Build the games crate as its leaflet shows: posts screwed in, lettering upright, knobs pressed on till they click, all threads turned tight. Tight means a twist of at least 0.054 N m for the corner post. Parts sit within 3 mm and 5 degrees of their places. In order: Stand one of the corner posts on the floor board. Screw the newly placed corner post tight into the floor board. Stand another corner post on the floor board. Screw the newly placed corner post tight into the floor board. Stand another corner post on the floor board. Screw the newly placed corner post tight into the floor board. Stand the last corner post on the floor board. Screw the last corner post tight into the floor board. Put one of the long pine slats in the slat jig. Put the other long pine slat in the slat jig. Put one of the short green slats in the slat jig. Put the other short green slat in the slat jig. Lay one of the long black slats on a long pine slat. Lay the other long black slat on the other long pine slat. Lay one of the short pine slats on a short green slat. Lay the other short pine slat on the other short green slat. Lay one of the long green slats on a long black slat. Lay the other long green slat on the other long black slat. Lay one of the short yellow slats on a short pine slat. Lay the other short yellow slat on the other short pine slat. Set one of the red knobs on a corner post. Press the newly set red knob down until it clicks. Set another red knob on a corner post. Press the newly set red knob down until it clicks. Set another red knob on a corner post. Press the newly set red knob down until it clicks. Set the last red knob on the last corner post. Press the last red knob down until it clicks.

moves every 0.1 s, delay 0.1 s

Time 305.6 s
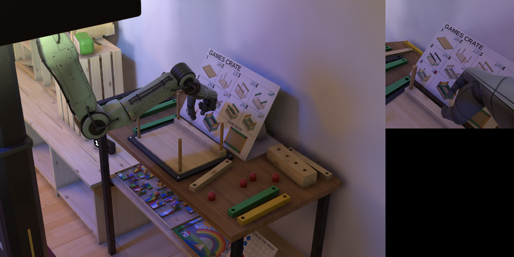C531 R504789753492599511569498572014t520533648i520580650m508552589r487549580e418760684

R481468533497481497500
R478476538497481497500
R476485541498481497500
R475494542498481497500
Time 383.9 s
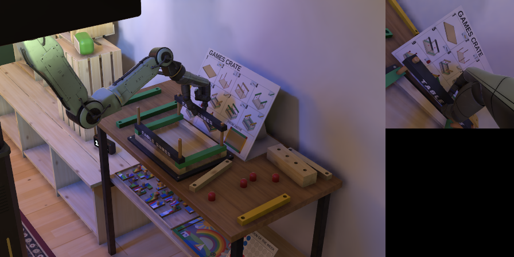C531 R505787750521593470582500557009t521537649i522576650m508554575r486552567e410755689

R500506500
R500507500
R500507500
R500506500
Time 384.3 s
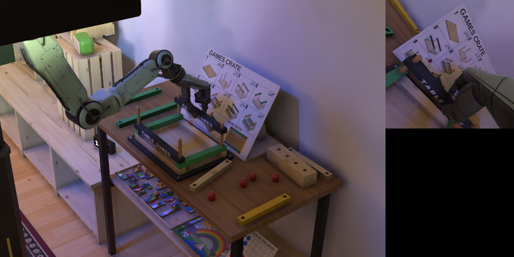C531 R505789750521593470582500557009t521537649i522576650m508554575r486552567e410755689

R500506500
R500507500
R500507500
R500506500
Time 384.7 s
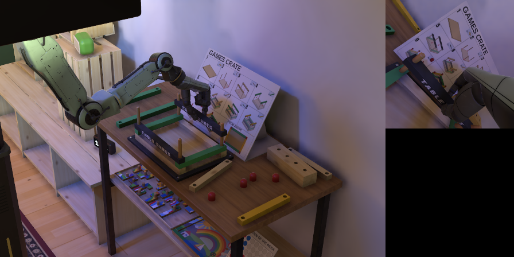C531 R505792750521593470582500557009t521537649i522576650m508554575r486552567e410755689

R500506500
R500507500
R500507500
R500506500
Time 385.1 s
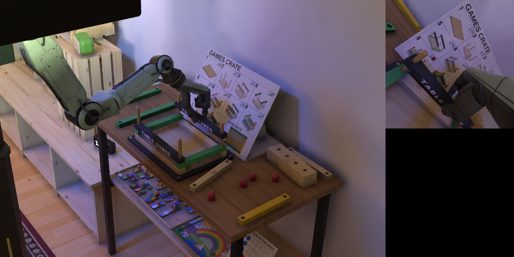C531 R505794750521593470582500557009t521537649i522576650m508554575r486552567e409755688

R500506500
R500507500
R500507500
R500506500
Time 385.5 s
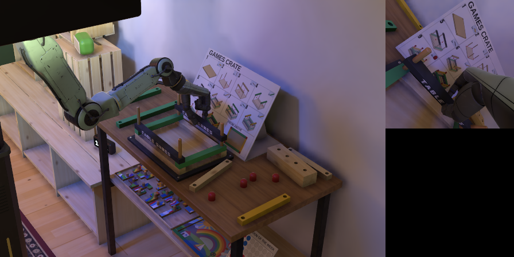C531 R505797750521593470582500557009t521537649i522576650m508554575r486552567e409755688

R500506500
R500507500
R500507500
R500506500
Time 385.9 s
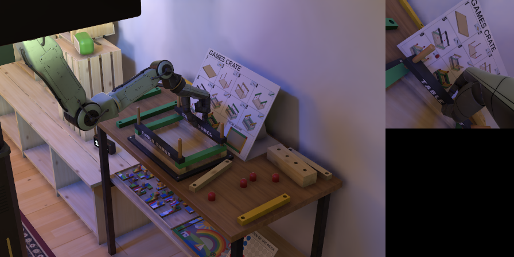C531 R505799750521593470582500557009t521537649i522576650m508554575r486552567e409756688

R500506500
R500506500
R500506500
R500505500
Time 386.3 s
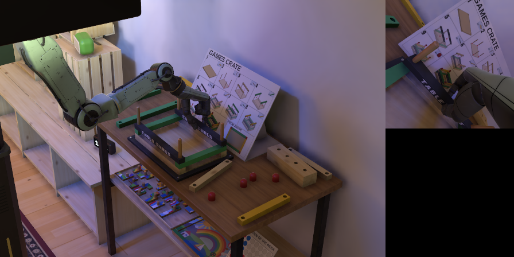C531 R505802750521593470582500557009t521537649i522576650m508554575r486552567e408756688

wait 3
Rt502512497i501489497
Rt499500500i500499500
Rt500499500i500501500
hold
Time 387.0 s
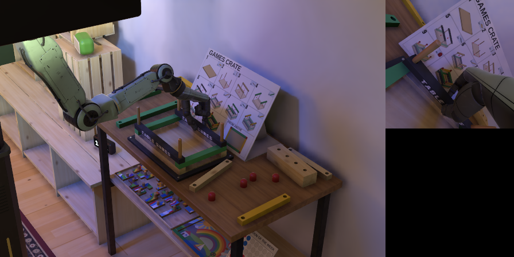C531 R505803750521593470582500557011t521535649i522577650m508554575r486552567e408756687

Rt500500499i500501500
Rt500499500
Rt500496500i499504500m500500501r500500501
Rt500495500i499505500m500499506r500498505
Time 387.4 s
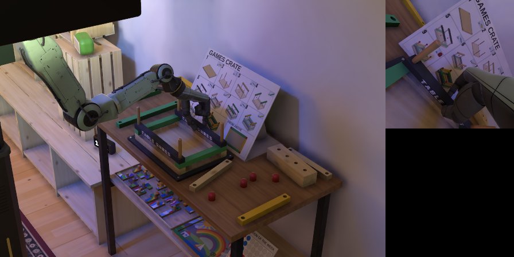C531 R505803750521593470582500557013t521534649i522579650m508554575r486552567e408756687

Rt500496500i499503500m500499507r501497508
R500502500t499499500m500500507r501497508
Rm500501505r500499506
Rm500500503r500500504
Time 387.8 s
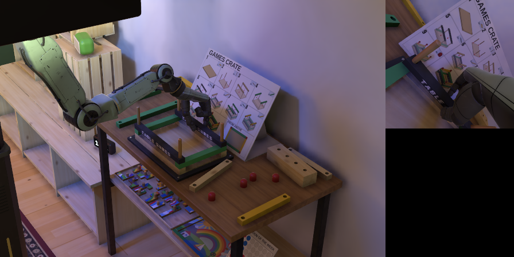C531 R505803750521593470582500557019t520530649i521583650m508554583r487548576e408756688

Ri499500500m500500503
hold
Rm500500502r500500501
R500496500i500499500m500500502
R500486500
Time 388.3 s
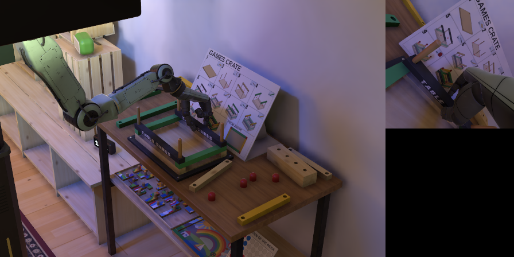C531 R505803750521593470582500557019t520530649i520583650m508553587r487548579e408756687

R501475499501503501500m500499502
R502465495502509502500
R504461488503514502500
R505463480504516502500
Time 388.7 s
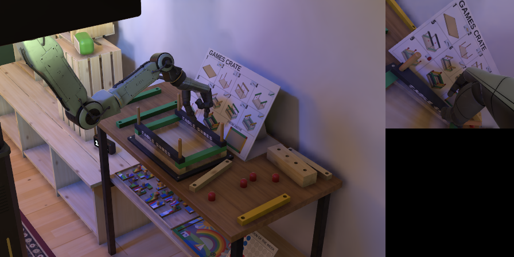C531 R505790748517594471587500550018t520530649i520582650m508552589r487548580e410755689

R506468474504517502500
R507474469503517502500
R508479466504517502500
R508484463504517502500
